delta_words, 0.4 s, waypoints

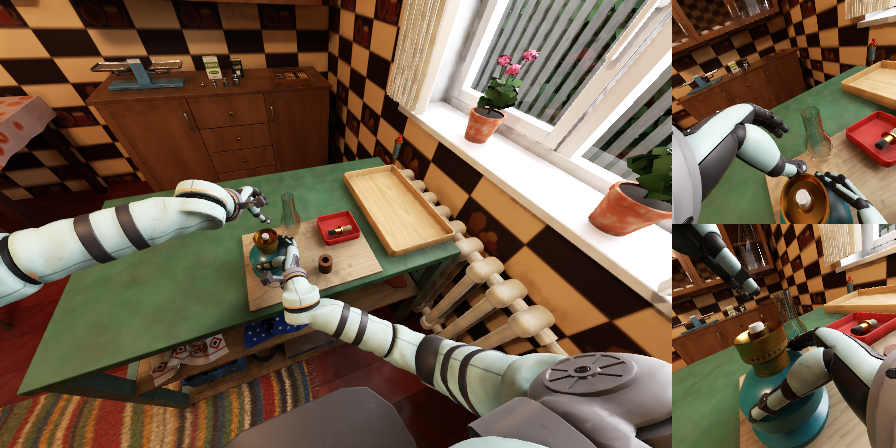R -152 514 357, -80 40 44, 44 -10 89, 81, tips 14 -13 102, 18 89 104, 3 90 105. L -159 406 403, 40 89 23, 31 10 -95, 47, tips 13 -11 105, 18 -70 105, 4 -72 105. Base. Camera 1326, 4 74 67, 100 -5 0

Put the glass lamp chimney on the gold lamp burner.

R down 7 away 2 tipaway 0 close 5t487535503i500499500m498466498 L away 34 tipaway 6 ccw 20 tipright 19 open 9t500506500i500497500m500497500 B500500500
